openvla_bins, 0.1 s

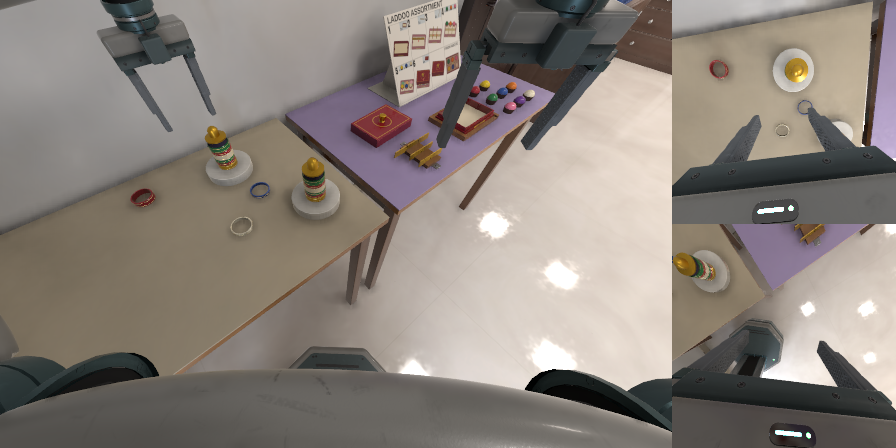R 242 -137 395, 0 56 83, 100 3 -2, 128. L -328 -241 550, 0 56 83, 78 -52 35, 88. Base. Camera 569, 0 -56 -83

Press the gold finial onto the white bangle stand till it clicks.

done
